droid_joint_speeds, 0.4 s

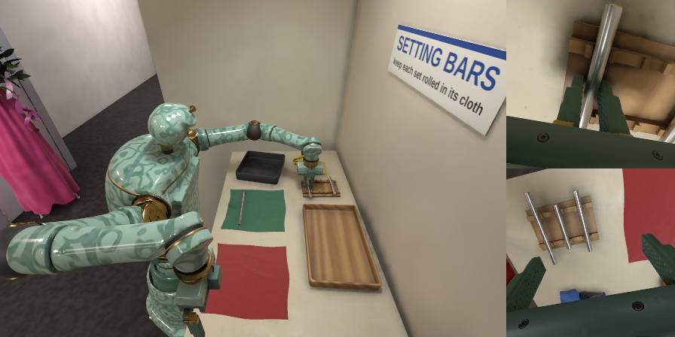R joints 38 131 -15 113 164 -107 42, 332 -464 248, 0 0 -100, 0 100 0, 110. L joints 103 25 -95 59 -120 105 91, 650 212 25, -1 -1 -100, 100 0 -1, 18. Torso joints 225. Base. Camera 479 -734 786, -8 82 -57, 100 5 -5

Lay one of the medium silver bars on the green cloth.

[0.00, 0.00, 0.00, 0.00, 0.00, 0.00, 0.00, 0.00, 0.05, 0.01, -0.01, 0.03, 0.01, 0.05, -0.01, 0.92, 0.000, 0.000, 0.000, 0.000]
